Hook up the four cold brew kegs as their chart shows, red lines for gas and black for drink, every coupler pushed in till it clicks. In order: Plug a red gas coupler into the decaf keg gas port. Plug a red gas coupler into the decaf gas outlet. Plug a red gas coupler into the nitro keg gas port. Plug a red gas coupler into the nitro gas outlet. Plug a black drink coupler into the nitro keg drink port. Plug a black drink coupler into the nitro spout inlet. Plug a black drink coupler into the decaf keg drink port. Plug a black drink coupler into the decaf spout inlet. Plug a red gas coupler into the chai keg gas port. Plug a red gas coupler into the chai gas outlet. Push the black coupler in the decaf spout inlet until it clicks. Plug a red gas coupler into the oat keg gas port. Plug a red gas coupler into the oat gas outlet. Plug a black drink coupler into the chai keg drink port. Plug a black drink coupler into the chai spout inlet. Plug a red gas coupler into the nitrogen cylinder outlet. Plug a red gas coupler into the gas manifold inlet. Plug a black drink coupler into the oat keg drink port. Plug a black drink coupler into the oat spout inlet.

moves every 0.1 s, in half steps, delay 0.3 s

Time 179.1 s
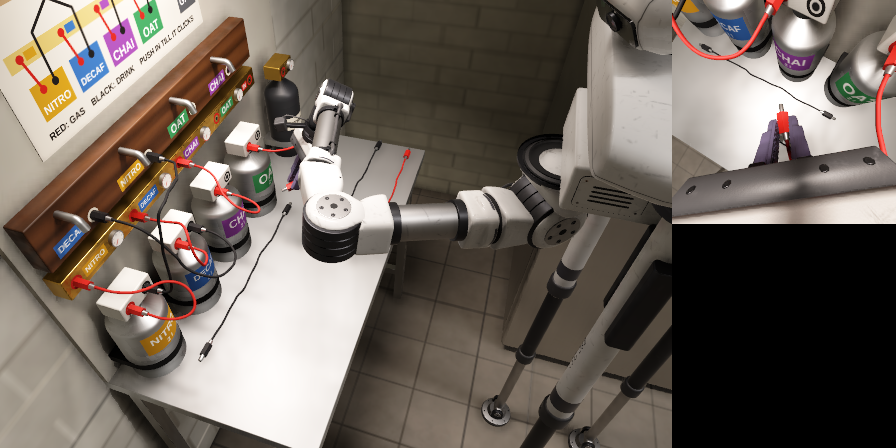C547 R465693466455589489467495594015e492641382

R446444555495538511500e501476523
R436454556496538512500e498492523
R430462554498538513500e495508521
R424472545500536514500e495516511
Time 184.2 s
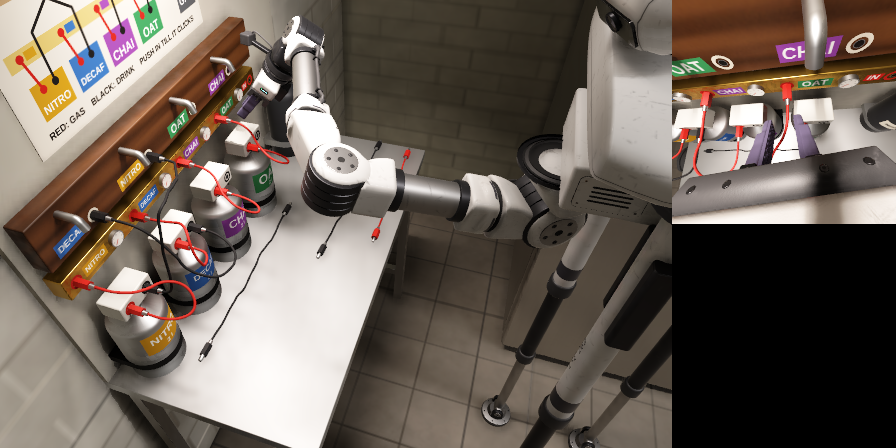C547 R445663485437577507510500599028e493630393

R592530460501460496500e504482508
R586540461499460494500e508474513
R577548464499460494500e505482518
R564562469501460496500e504488522
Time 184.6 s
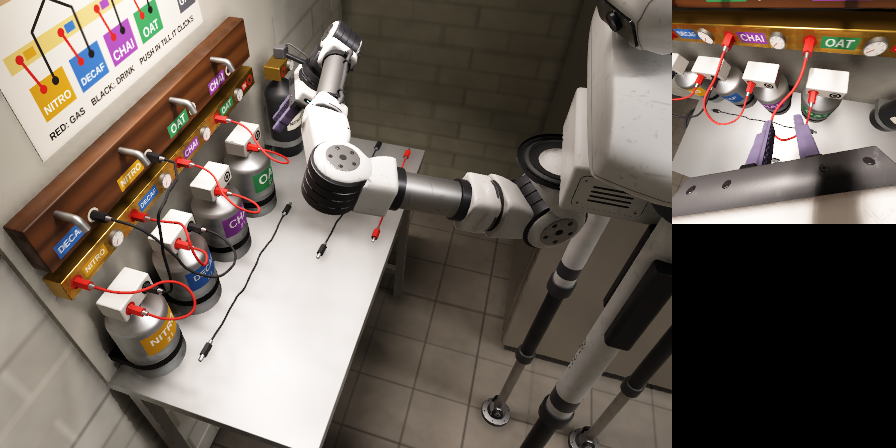C547 R464668477439578491484500599028e494628393

R550574474503460495500e500498524
R535584481503462495500e494516525
R525590486502462494500e495512531
R516594487501464496500e494520533
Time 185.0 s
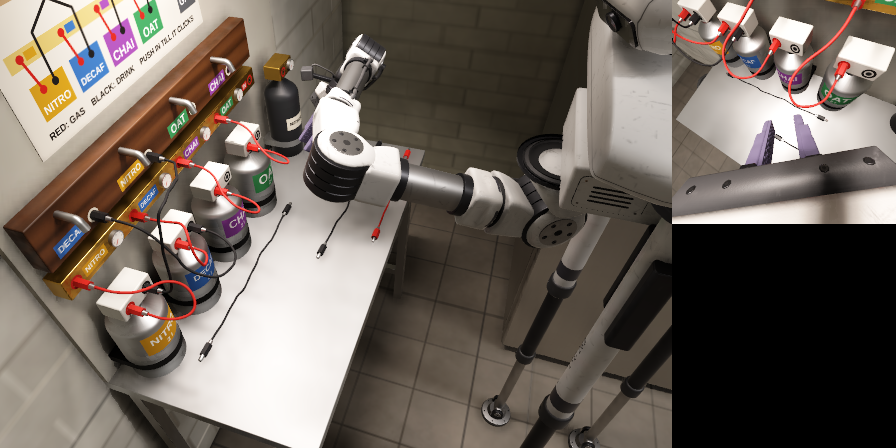C547 R477679471445580475458500591028e495625397

R512594489502466497500e492528529
R512596489502466497500e494526530
R510594490502466497500e494530530
R510592490504466498500e491544523
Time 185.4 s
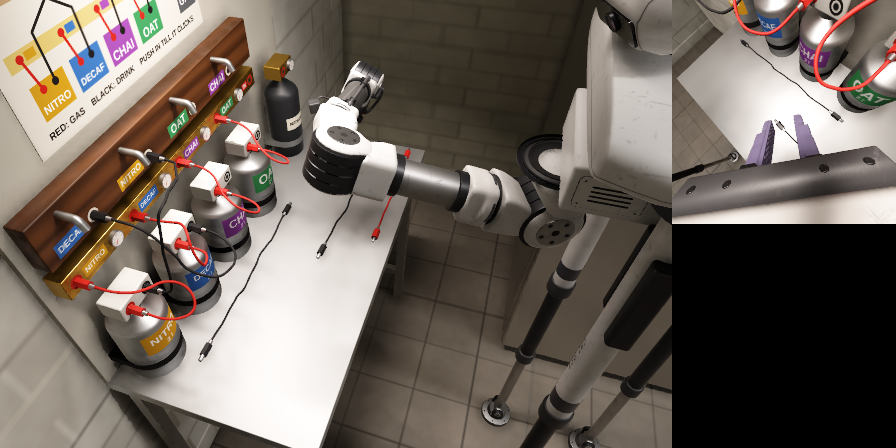C547 R481697468455581463437500578028e493629403

R511594491504466498500e488558516
R511594491504466498500e490564518
R511592491504468498500e492566511
R509580491504472498500e495552507
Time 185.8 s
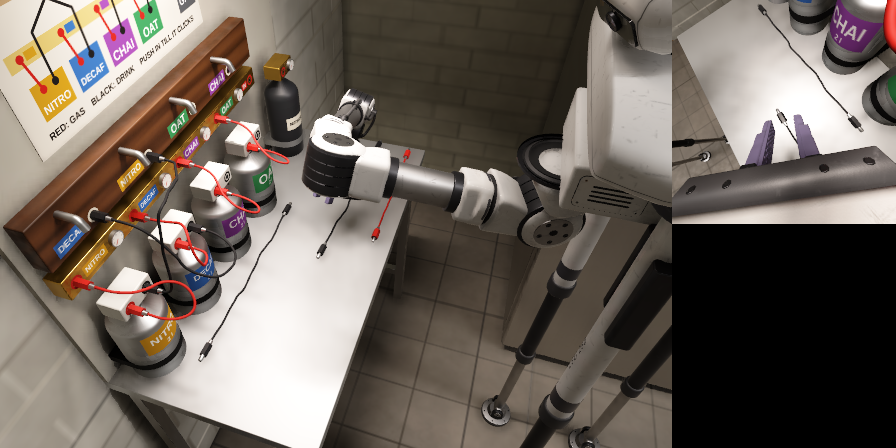C547 R483716466466583455420500560028e492638408

R507562493501480498500e497544508
R505532496500488500500e499522502
R501512498
hold
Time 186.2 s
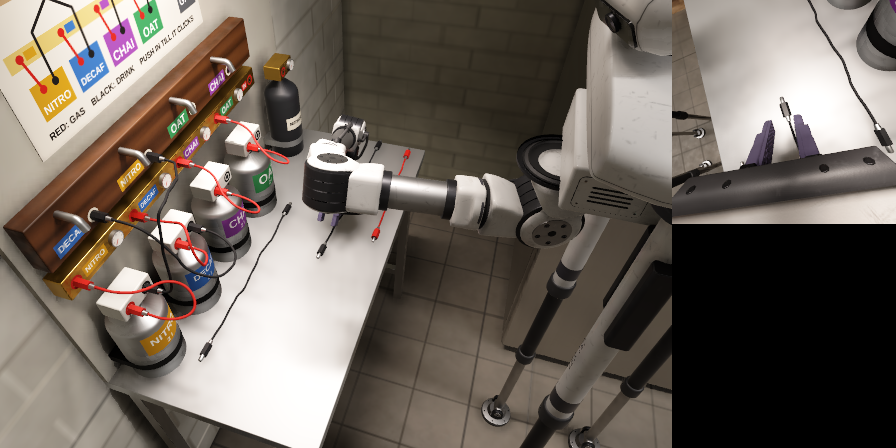C547 R485732464477584451410500543028e491649410

hold
hold
hold
hold
